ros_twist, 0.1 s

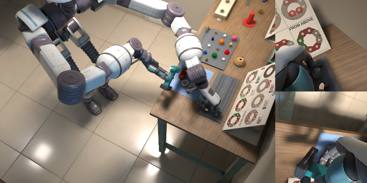R 683 151 175, 99 8 -11, -14 45 -88, 38, tips 25 50 153, 34 97 156, 7 120 156. L 932 220 18, 4 -16 -99, -96 -28 1, 18, tips 24 -31 133, 25 -85 135, 8 -55 92. Base. Camera 1204 -448 1476, -39 29 -88, 70 71 -8

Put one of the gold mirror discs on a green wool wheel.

right_twist: {linear: {x: 0.000, y: 0.000, z: 0.000}, angular: {x: 0.00, y: 0.00, z: 0.00}}
right_gripper: {position: 0.023}
right_thumb: {thumb_x: 0.000, thumb_y: 0.000, thumb_z: 0.000}
right_index: {index_x: 0.000, index_y: 0.000, index_z: 0.000}
right_middle: {middle_x: 0.000, middle_y: 0.000, middle_z: 0.000}
left_twist: {linear: {x: 0.005, y: -0.008, z: -0.007}, angular: {x: 0.00, y: 0.00, z: 0.00}}
left_gripper: {position: 0.017}
left_thumb: {thumb_x: 0.001, thumb_y: -0.015, thumb_z: -0.005}
left_index: {index_x: 0.000, index_y: 0.018, index_z: -0.004}
left_middle: {middle_x: 0.000, middle_y: 0.000, middle_z: 0.000}
cmd_vel: {linear: {x: 0.000, y: 0.000}, angular: {z: 0.00}}
